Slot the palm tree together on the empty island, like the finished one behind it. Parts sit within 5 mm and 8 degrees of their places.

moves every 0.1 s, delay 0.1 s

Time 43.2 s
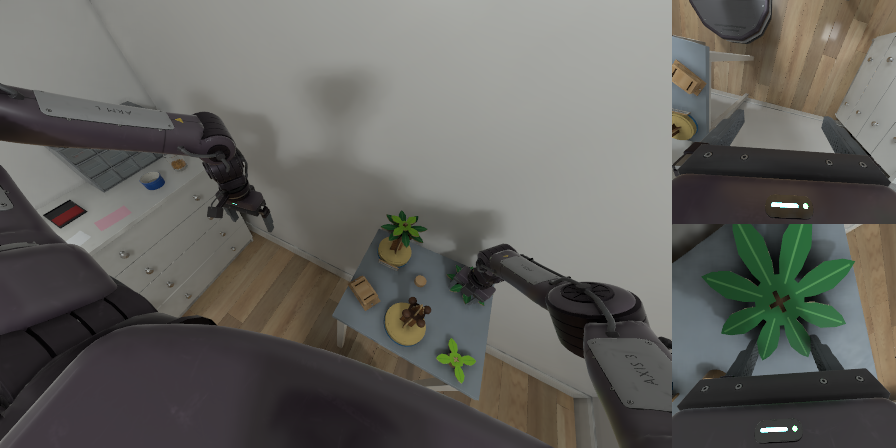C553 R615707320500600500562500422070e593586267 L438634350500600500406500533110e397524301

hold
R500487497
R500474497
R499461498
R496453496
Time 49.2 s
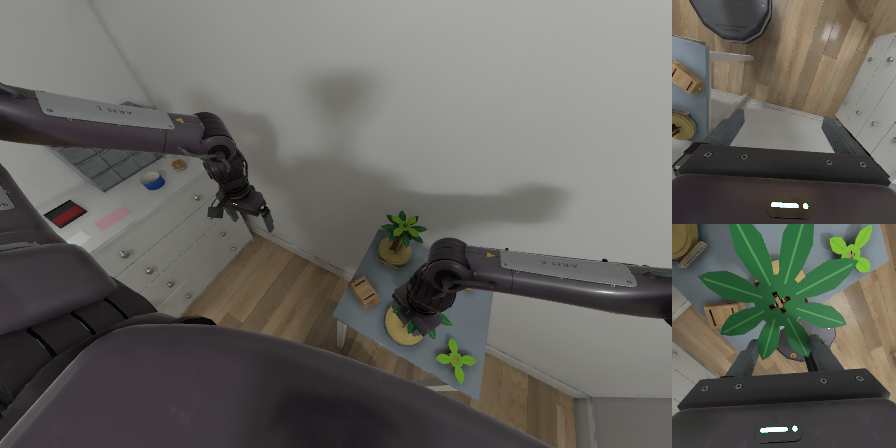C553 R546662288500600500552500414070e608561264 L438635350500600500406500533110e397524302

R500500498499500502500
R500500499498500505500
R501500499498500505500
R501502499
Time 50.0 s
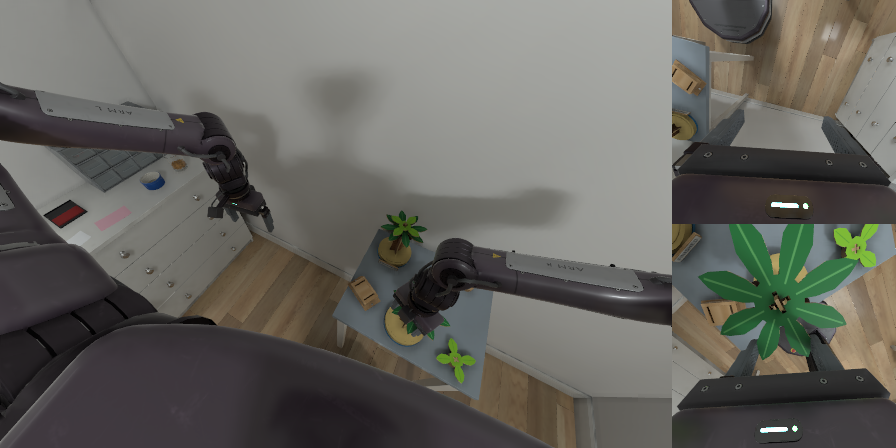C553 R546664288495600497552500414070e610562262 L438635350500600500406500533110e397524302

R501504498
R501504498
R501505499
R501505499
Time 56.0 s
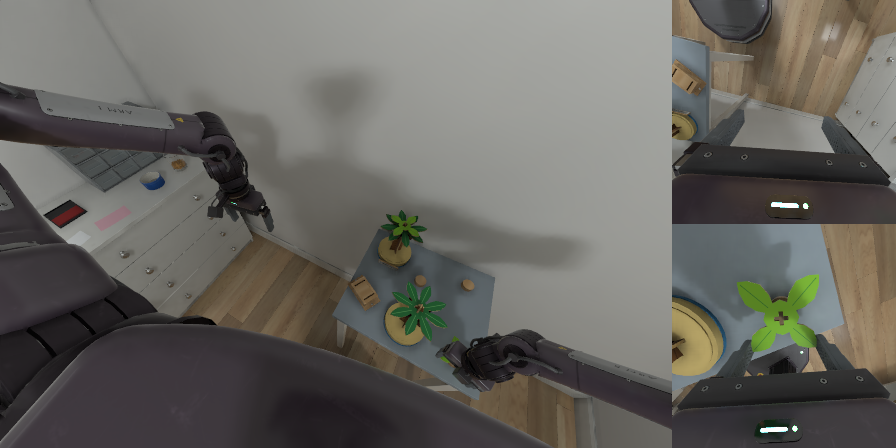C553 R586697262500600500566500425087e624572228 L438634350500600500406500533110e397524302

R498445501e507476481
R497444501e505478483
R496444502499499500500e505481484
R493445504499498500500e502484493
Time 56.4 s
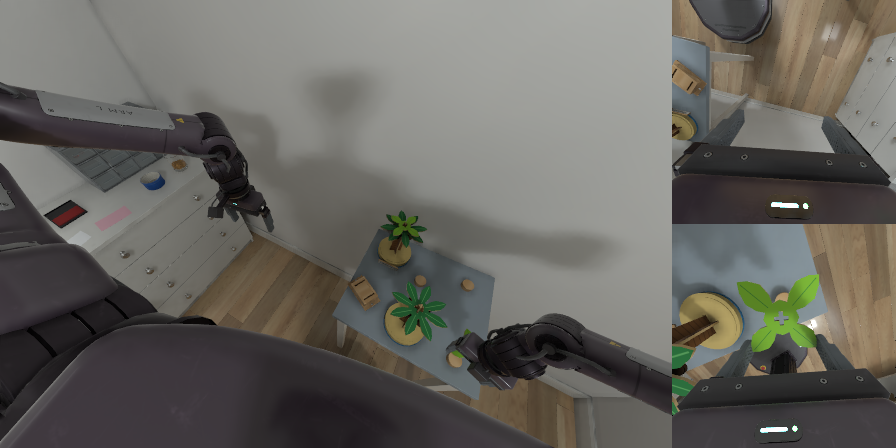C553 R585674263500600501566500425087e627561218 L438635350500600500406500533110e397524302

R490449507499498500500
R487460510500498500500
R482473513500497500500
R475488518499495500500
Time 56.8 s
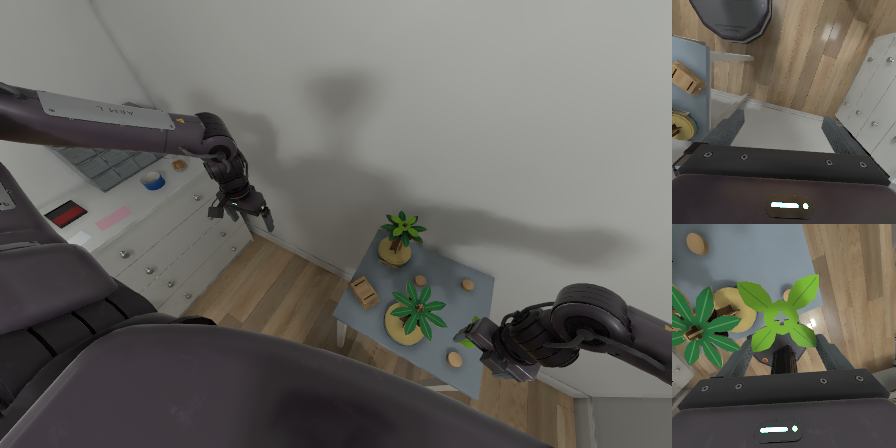C553 R581653267500600501568500427087e628555217 L438635350500600500406500533110e397524303

R468501524499494500500
R461507529500493500500e485505562
R457508531501492500500
R461508528501493500500
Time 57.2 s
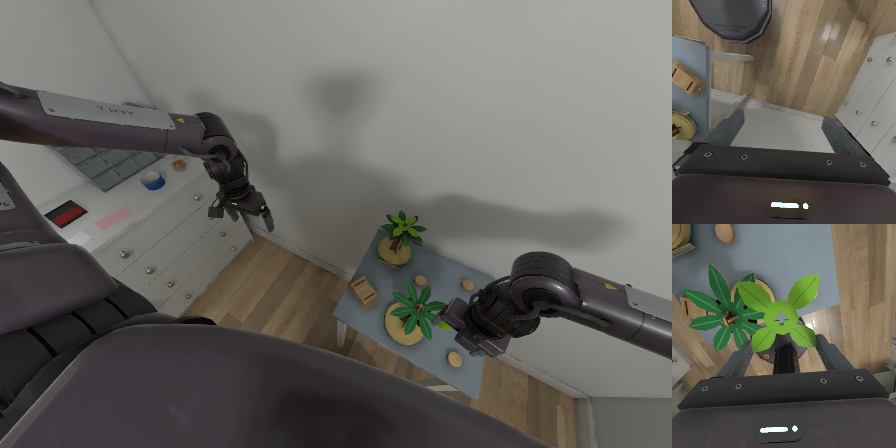C553 R567651277500600500574500433087e624556238 L438635350500600500406500533110e397524302

R468509522500495501500
R480511514500496501500
R490512507
R497507502501499500500
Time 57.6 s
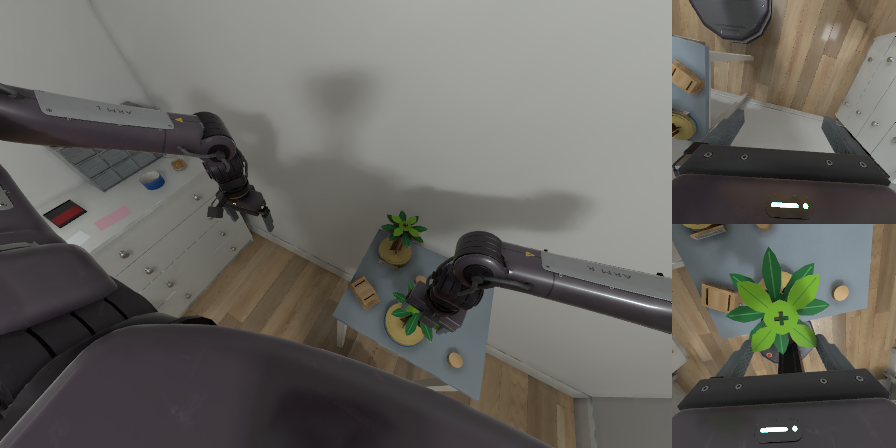C553 R554655287500600499580500440087e615560256 L438635350500600500406500533110e397524301

hold
hold
hold
R501500499
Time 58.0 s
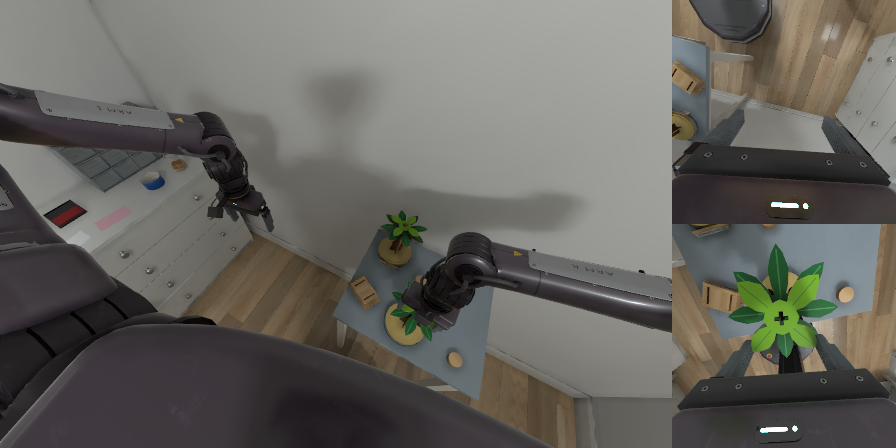C553 R552657288500600500580500440087e613561258 L438634350500600500406500533110e397524302

R501502498
R501503497
R501503498
R501503499
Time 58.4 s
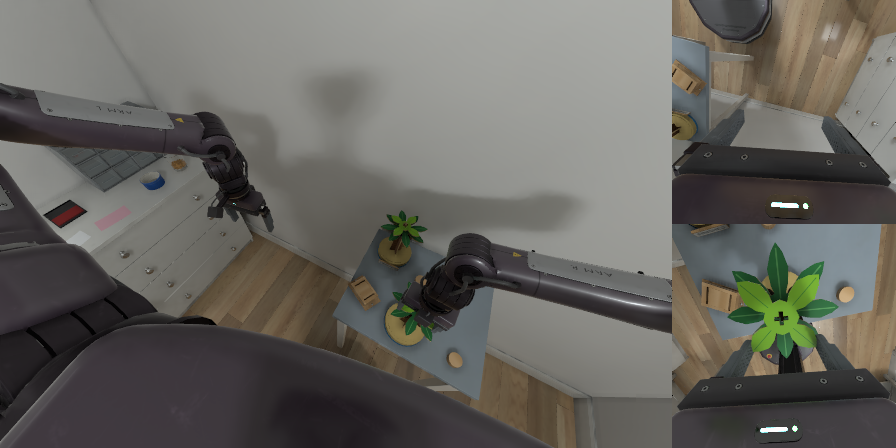C553 R553658288500600500580500440087e614562257 L438635350500600500406500533110e397524302

R500503499
R500503498
R500503498
R501503499
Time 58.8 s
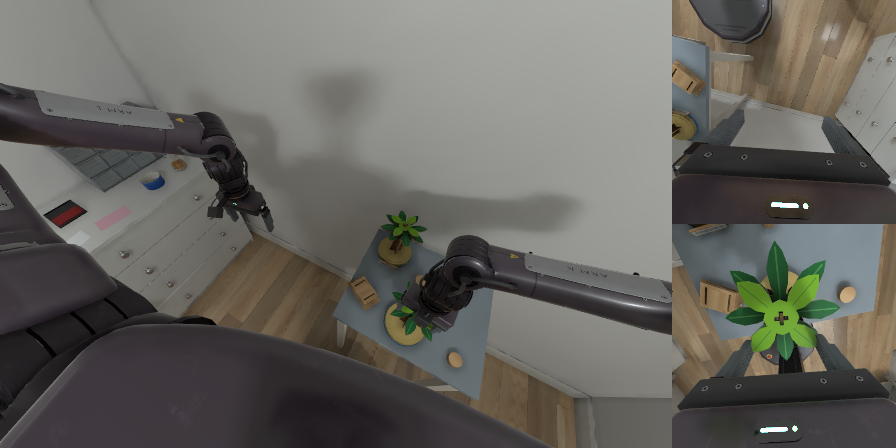C553 R553660288500600500580500440087e613563257 L438635350500600500406500533110e397524302

R501502499
hold
hold
hold
R500501499
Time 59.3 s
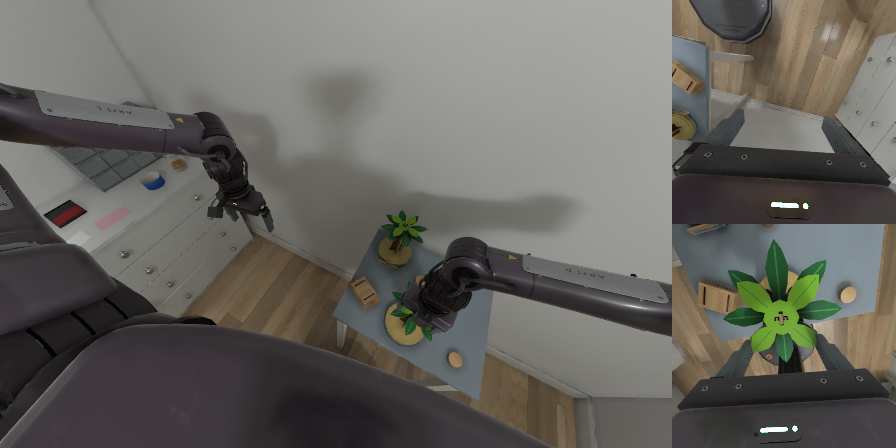C553 R553661288500600500580500440087e613563257 L438635350500600500406500533110e397524302

R500503499
R500504499
R501503498
R501503498
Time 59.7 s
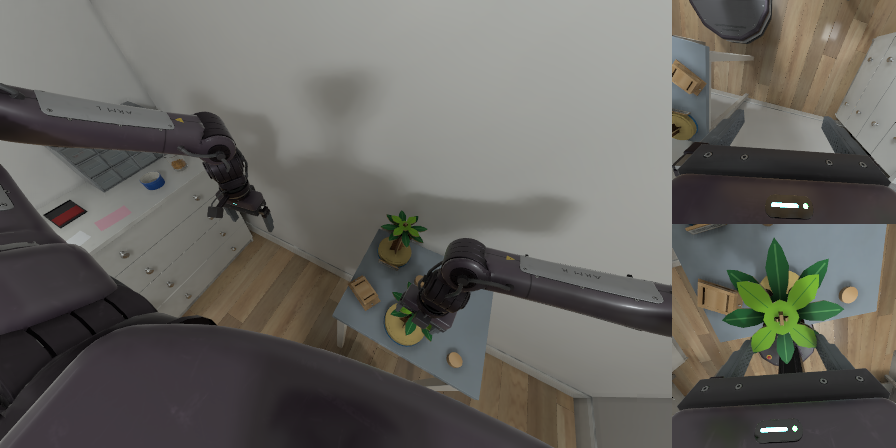C553 R552662288500600500580500440087e613564258 L438635350500600500406500533110e397524302

R501503498500500500519
R500503499
R500502499
hold
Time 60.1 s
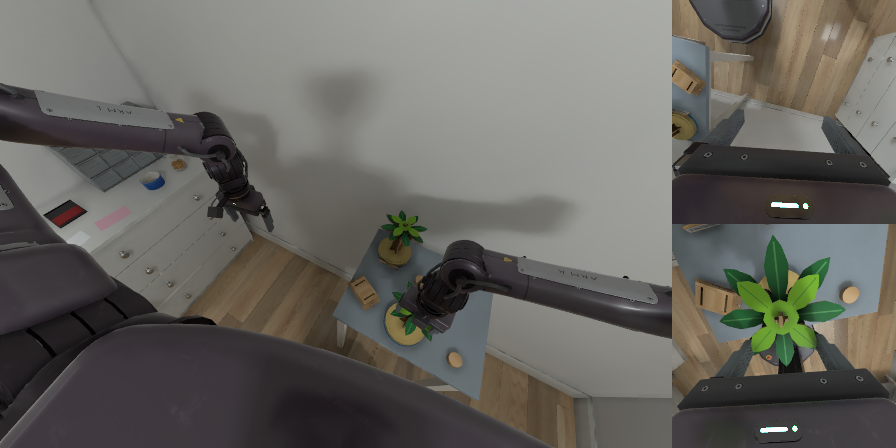C553 R552664288500600500580500440087e613565258 L438635350500600500406500533110e397524302

hold
hold
hold
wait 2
R501488499
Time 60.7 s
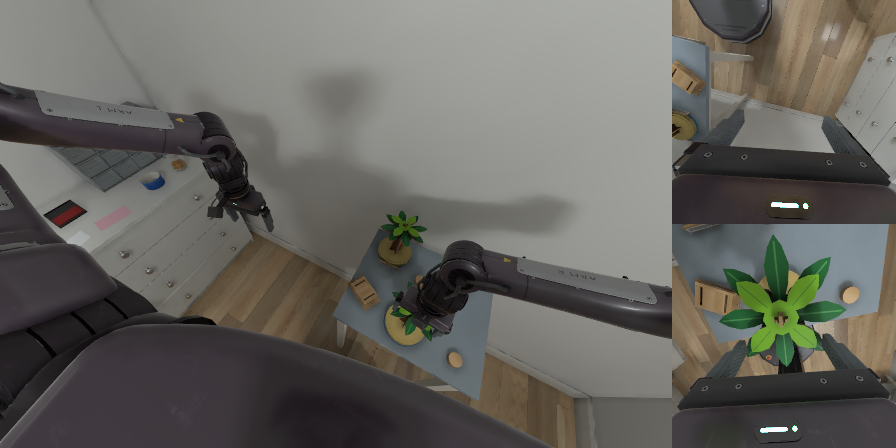C553 R553664288500600500580500440106e613565258 L438635350500600500406500533110e397524302

R501475499e503485500
R500465499e503472503
R500459499e501462505
R501457498e499456503
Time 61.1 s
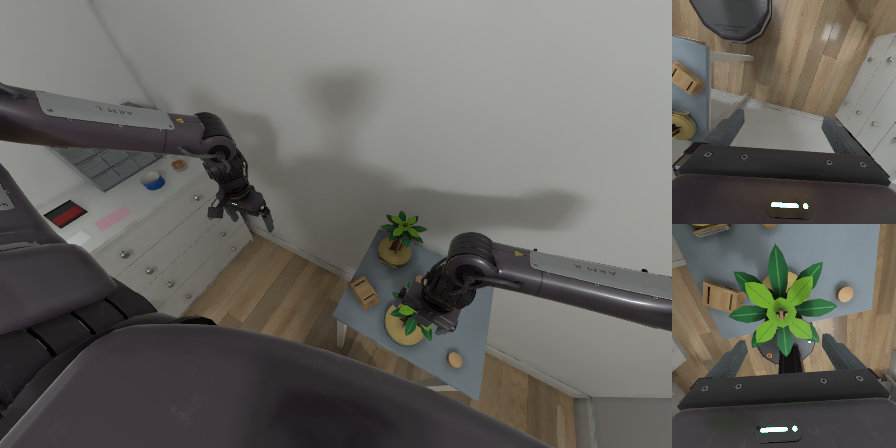C553 R552655288500600500580500440106e614558258 L438635350500600500406500533110e397524302

R501460498e497458501
R500469499e498471499
R500479499e497481499
R501489499e499488499
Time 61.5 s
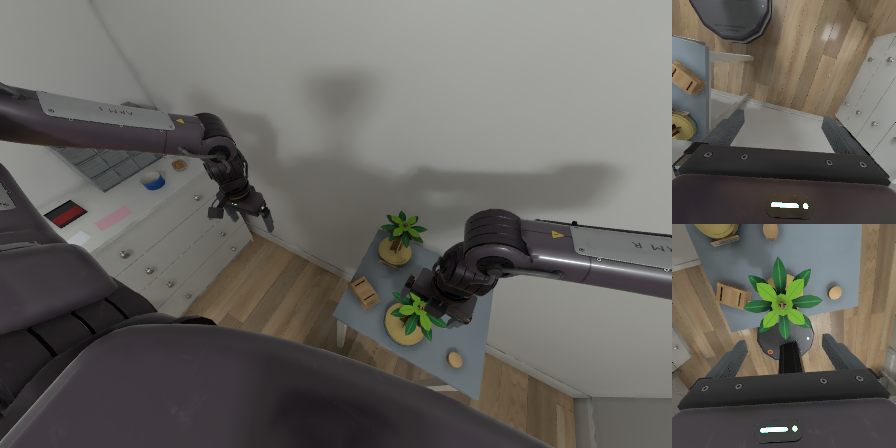C553 R553638288500600500580500440106e614542258 L438635350500600500406500533110e397524302

hold
R501500498
hold
hold
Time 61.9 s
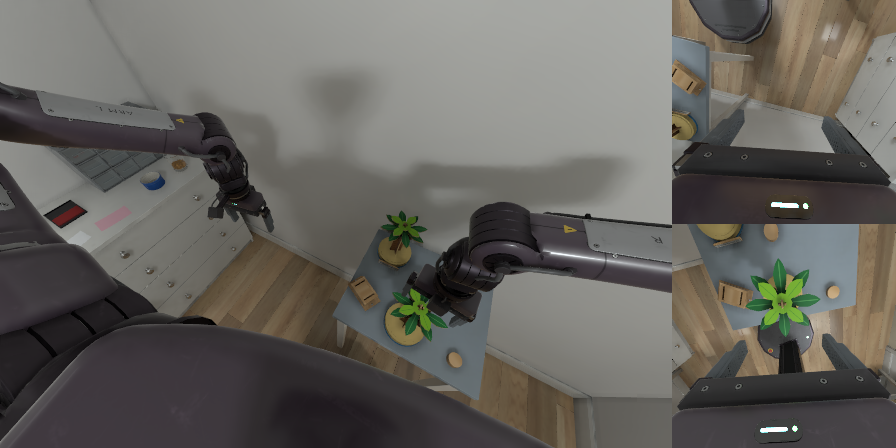C553 R553635288500600500580500440106e613539258 L438635350500600500406500533110e397524302

hold
hold
hold
hold
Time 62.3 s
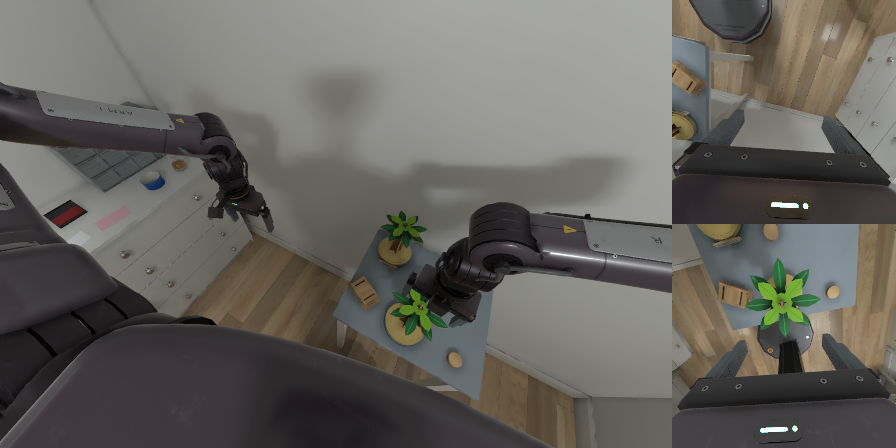C553 R553635288500600500580500440106e613539258 L438635350500600500406500533110e397524302

hold
hold
hold
hold
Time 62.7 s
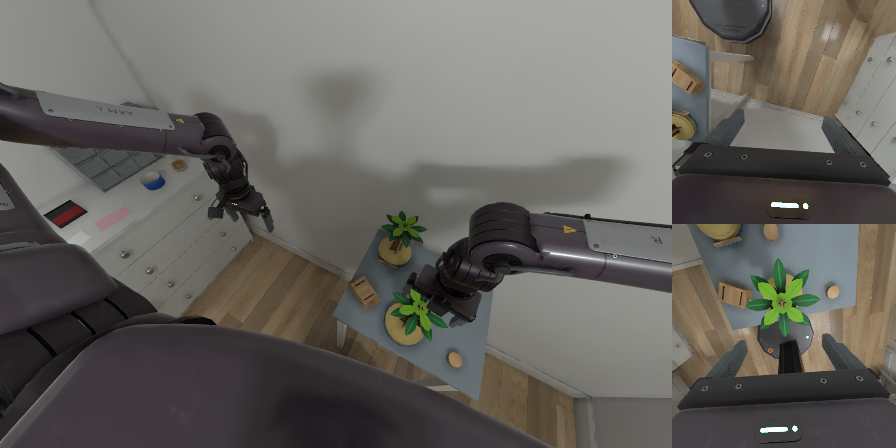C553 R553635288500600500580500440106e613539258 L438635350500600500406500533110e397524302

done
